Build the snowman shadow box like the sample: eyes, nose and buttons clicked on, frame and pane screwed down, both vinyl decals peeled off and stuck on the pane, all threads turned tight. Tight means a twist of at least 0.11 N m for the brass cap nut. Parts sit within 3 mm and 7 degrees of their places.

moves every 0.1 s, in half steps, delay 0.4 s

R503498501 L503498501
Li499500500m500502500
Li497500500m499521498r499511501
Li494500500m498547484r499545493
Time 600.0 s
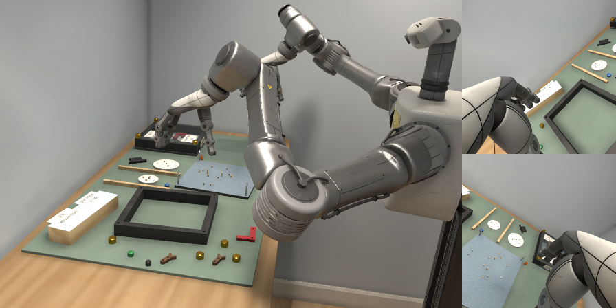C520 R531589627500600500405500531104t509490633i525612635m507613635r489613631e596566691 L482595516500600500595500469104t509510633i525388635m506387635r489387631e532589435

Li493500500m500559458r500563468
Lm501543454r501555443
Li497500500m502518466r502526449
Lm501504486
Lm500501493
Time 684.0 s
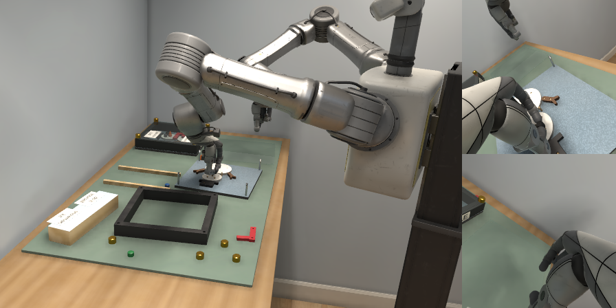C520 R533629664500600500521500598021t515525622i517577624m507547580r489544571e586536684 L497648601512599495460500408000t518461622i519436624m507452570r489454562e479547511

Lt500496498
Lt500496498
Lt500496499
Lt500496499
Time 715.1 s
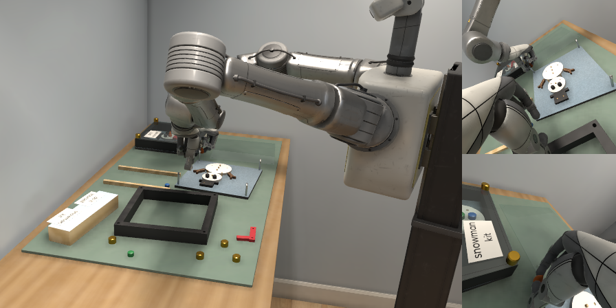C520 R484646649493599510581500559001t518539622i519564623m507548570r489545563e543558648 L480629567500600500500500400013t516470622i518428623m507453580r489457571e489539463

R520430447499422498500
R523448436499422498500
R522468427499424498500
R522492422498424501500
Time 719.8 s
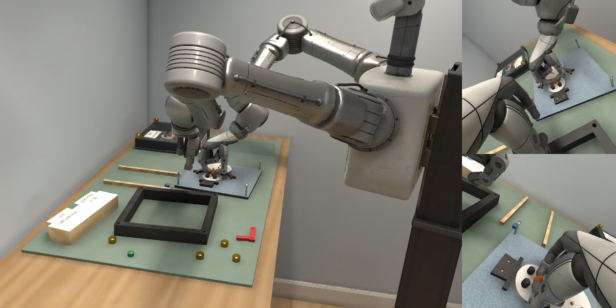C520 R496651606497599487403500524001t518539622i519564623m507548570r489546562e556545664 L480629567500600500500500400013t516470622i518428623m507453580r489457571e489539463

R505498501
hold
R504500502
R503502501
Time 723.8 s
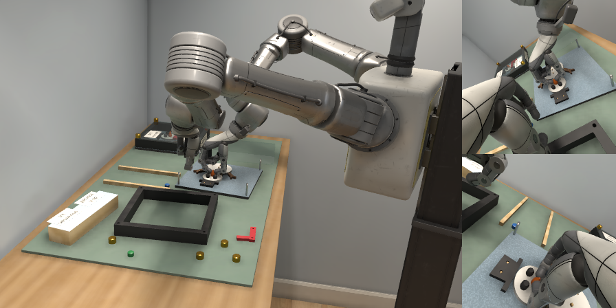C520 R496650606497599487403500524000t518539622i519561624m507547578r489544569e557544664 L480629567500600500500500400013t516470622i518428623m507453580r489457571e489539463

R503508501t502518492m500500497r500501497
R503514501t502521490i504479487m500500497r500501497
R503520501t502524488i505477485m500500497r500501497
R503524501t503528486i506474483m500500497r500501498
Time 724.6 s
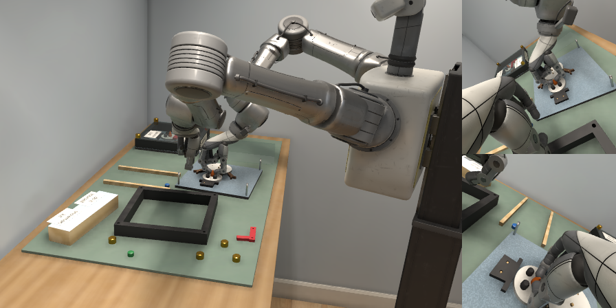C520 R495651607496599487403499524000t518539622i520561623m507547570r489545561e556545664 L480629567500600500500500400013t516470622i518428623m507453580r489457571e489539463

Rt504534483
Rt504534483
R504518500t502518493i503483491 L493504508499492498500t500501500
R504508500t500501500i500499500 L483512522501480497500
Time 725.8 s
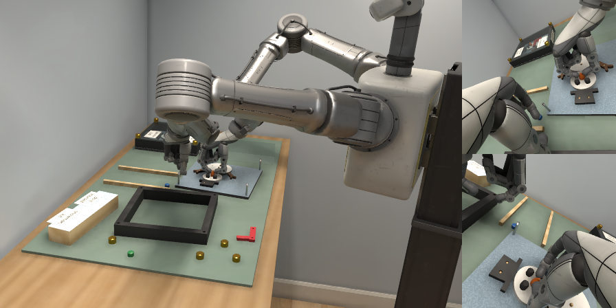C520 R495648607497599487403500524002t518537621i520563623m507548568r489547560e558541664 L470639577506600502546499411014t516471622i518428623m507453580r489457571e481560471

R472422574506512499500m499501505e532446507 L484510521503480501500
R469412578510514497500r500500503 L495504507501492502500
R469410578510514497500
R471416573507514496500
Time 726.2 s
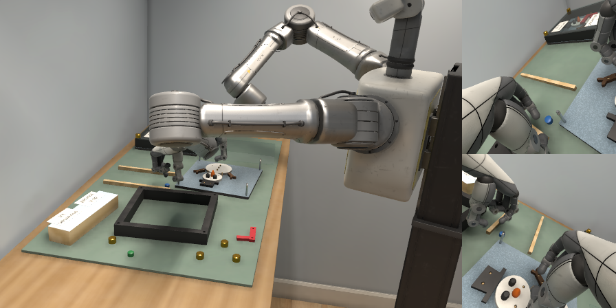C520 R492638615497599489404500528012t516530622i518571624m507546576r489544567e564532666 L463648585508599509579499439014t516471622i518428623m507453580r489457571e478571480

R474430566507512496500
R477444560506510499500
R481458551504508500500
R486472540
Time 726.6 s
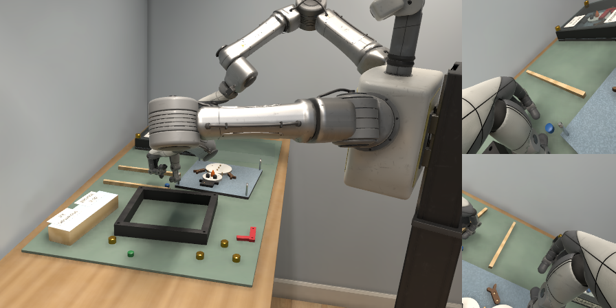C520 R485619633498600495407500538014t516530622i518572624m506547580r489544571e572522668 L461649587507599510583500444014t516471622i518428623m507453580r489457571e478572482

R492484526502502499500
R497494511
hold
hold
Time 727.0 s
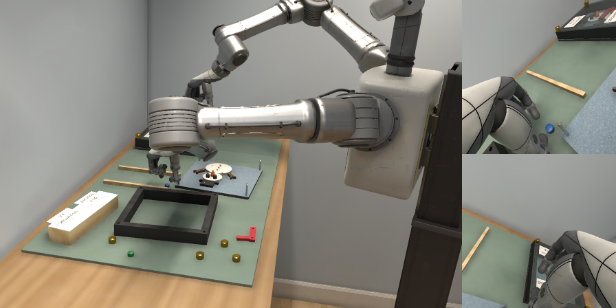C520 R479608645500600499410500544014t516530622i518572624m506547580r489544571e575521669 L461649587507599510583500444014t516471622i518428623m507453580r489457571e478572481

hold
hold
hold
L502498499
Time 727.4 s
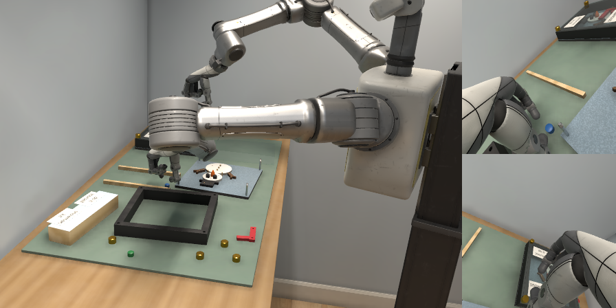C520 R478606648500600499410501544014t516530622i518572624m506547580r489544571e575521670 L461649587507599510583500444014t516471622i518428623m507453580r489457571e478572481

R502498496
L502498499
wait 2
R503500501 L502516508
L502532515
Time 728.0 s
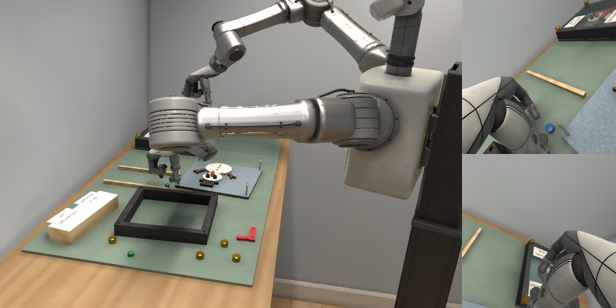C520 R478606647500600499410501544014t516530622i518572624m506547580r489544571e575521669 L461649587507599510583500444014t516471622i518428623m507453580r489457571e478572481

L502532511
L502524503
L502512499
L502506499
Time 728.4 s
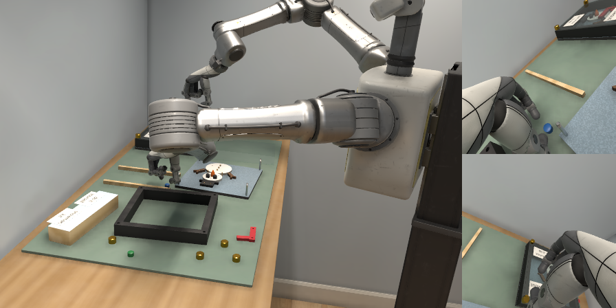C520 R479607647500600499410500544014t516530622i518572624m506547580r489544571e575521669 L461653588507599510583500444014t516471622i518428623m507453580r489457571e478575483

hold
hold
Li500499501
hold
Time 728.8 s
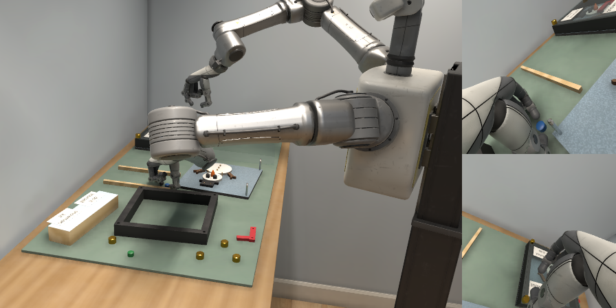C520 R479607647500600499410500544014t516530622i518572624m506547580r489544571e575521669 L461656589507599510583500444014t516471622i518428623m507453580r489457571e478578484

Lt500499500i500500501
Lt501495500i500504500
hold
L504504500i500504500
Lt501496501i501504501
Lt500496501i500504501
Lt500496501i500504501
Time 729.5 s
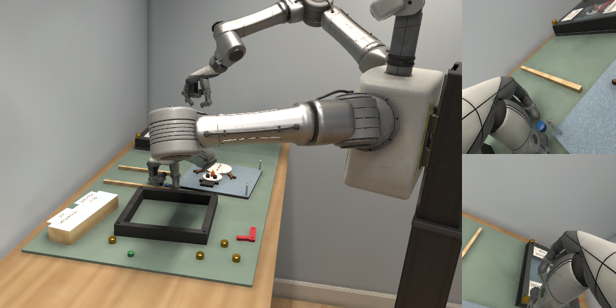C520 R478607647500600499410501544014t516530622i518572624m506547580r489544571e575521669 L461656589507599511583500444011t517468622i518430623m507453580r489457571e478578484

Lt501495500i500505500
L502502499t500499500i500501500
Lt500497499i500503499r500500499
Lt501495498i501504498m500500497r500500497
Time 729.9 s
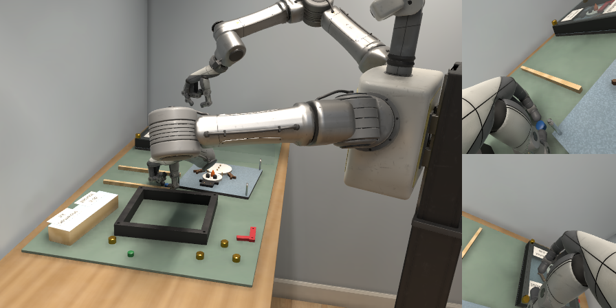C520 R479607647500600499410500544014t516530622i518572624m506547580r489544571e575521669 L461656589506599511583501444004t517464623i519434624m507453580r489457571e478578484

hold
Li501505498m500500496r500500497
Lt500495499m500500497r500500497
hold
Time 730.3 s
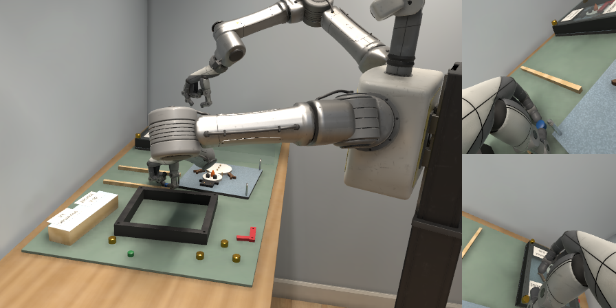C520 R478607647500600499410501544014t516530622i518572624m506547580r489544571e575521669 L461656589507599511583500444002t518462622i519435623m507453579r489457570e478578484

R505498504 Lt500495499m500500497r500500497
R517498525500506500500 L503496501
R528498548500510500500 L503488501t500496499m500500497r500499497
R535498560500514500500e530498520 L503478501t500496499i500504499m500499497
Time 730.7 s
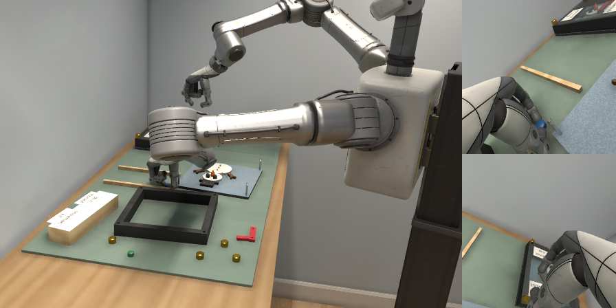C520 R479607647500600499410500544014t516530622i518572624m506547580r489544571e575521669 L461656589507599510583500444001t518462622i519435623m507453575r489457566e478578484

R536498562500514500500 L504472500t500498499i500503499m500499499r500498499
R529498550501512502500 L505458501r500499501
R523500540502508499500 L505442504m500500502
R514498520 L511426510t500497499
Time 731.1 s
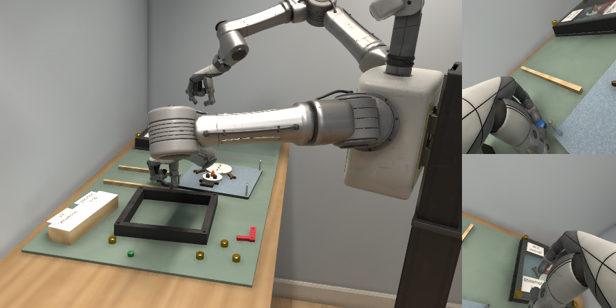C520 R483607656500600499414501551014t516530622i518572624m506547580r489544571e581521673 L461654589507599510583500444001t518462622i519435623m507453571r489456563e478577484

R506498506500502500500 L519410517e499440519
L533398529e499428531
L546396543
L563410560
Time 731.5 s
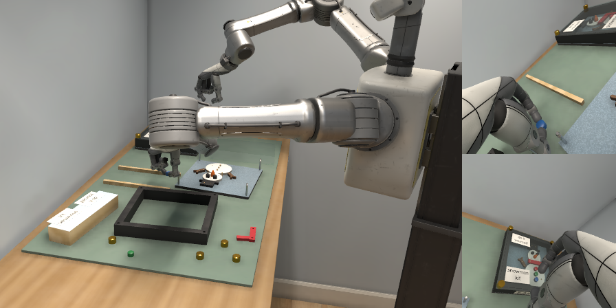C520 R488607665500600500417500555014t516530622i518572624m506547580r489544571e586521676 L462642590507599511583500444002t518462622i519435623m507452572r489455564e477570484

L577434573
L585462582e500478599
L589494585e504494611
L586530580t500496499e507524612
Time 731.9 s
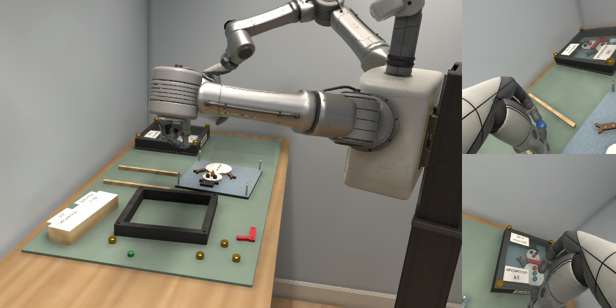C520 R488607665500600500417500556014t516530622i518572624m506547580r489544571e586521676 L472621600507599511583501444002t518462622i519435623m507452572r489455564e477556492

L576560571t500496499i501504499e510550605
L559580554t500495498i501505498m500500499r500500499e511562582
L542590536t500495498m500500498
L526584522t500495499r500500498
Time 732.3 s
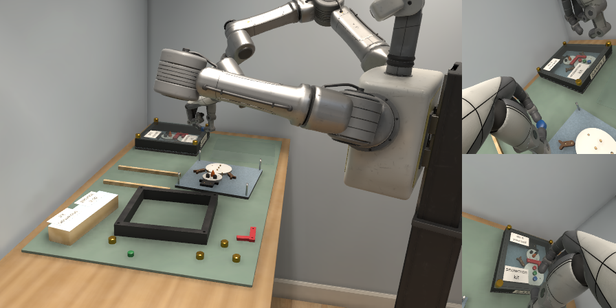C520 R488607665500600500417500556014t516530622i518572624m506547580r489544571e586521676 L490620618507599510583500444002t518462622i519435623m507452572r489455564e478555515

L517574509t500495499
L510562501t500495499m500499499e505546513
L504546500t500496499
L502526499t500497499i500503499m500500501r500500501
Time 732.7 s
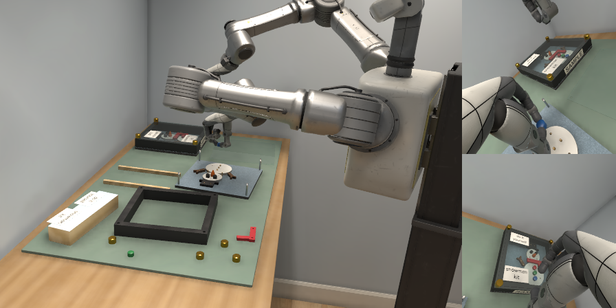C520 R488607665500600499417500556014t516530622i518572624m506547580r489544571e586521676 L500638628507599510583500444001t518462622i519436623m507452571r489455563e480569529

L499508498t500497499m500501502r500500502
Lt500497499m500501503
L501498497t500497499
hold
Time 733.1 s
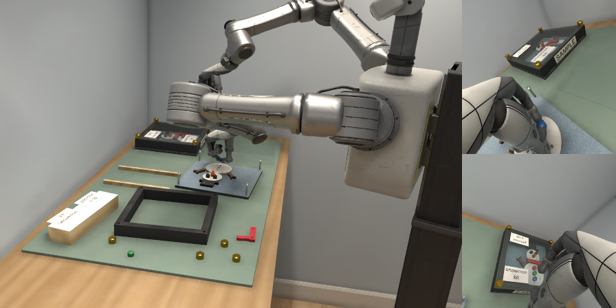C520 R488607665500600499417500556014t516530622i518572624m506547580r489544571e586521676 L501649629507599510583500444002t518462623i519436623m507452570r489455562e481577531

hold
hold
L501498497
R500496496 L500498496
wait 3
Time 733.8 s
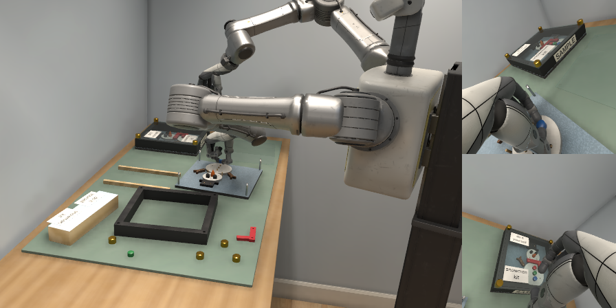C520 R488607665500600499417500556014t516530622i518572624m506547580r489544571e586521676 L501649629507599510583500444001t518462622i518435624m507453573r489455564e481577531

L504500500
L507502500
L506504499
L503504498
L501504497
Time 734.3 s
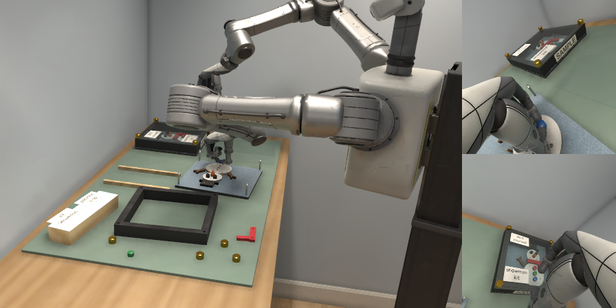C520 R488606665500600499417500556014t516530622i518572624m506547580r489544571e586521676 L501649628507599510583500444001t518462622i518435624m507453573r489455564e481577531

L501504497
L501504497
L501506497
hold
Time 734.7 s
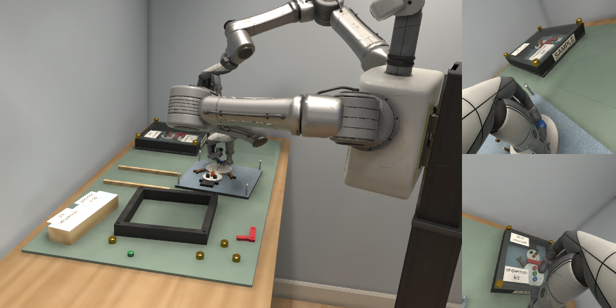C520 R488606665500600499417500556014t516530622i518572624m506547580r489544571e586521676 L502651629507599510583500444001t518462622i518435624m507453573r489455564e481578531

hold
hold
hold
Lt500499500i500501500
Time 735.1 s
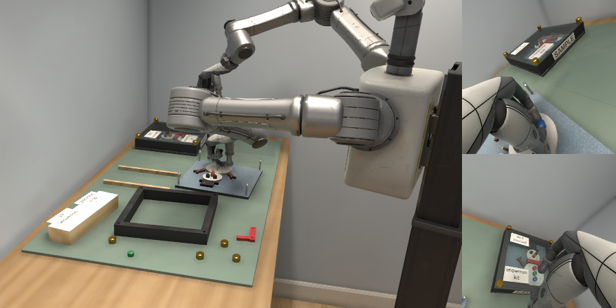C520 R488606665500600499417500556014t516530622i518572624m506547580r489544571e586521676 L502652629507599510583500444001t518462622i519436623m507453573r489455564e481579531

Lt500501500i500501500
Li500499500
Lt500501500
Lt500501500i500498500
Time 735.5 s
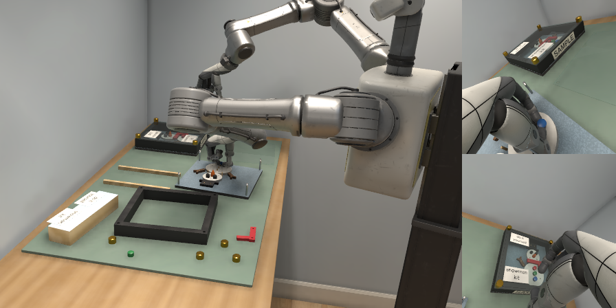C520 R488606665500600499417500556014t516530622i518572624m506547580r489544571e586521676 L502652629507599510583500444001t518462622i519436623m507453573r489455564e481579531

Lt500501500
Lt500502500i500497500
hold
hold
